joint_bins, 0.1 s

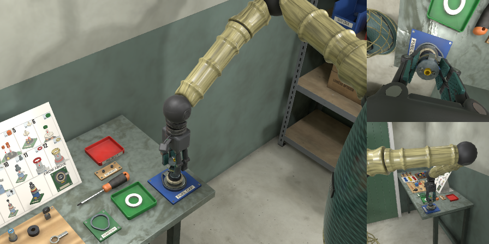R joints 100 55 52 115 83 61 6, 630 -287 103, 0 0 -100, 82 -58 0, 48. Torso joints 810. Camera 410 780 1201, 14 -75 -64, -98 -22 4

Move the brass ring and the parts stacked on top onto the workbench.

129 128 128 122 132 128 121 104 128
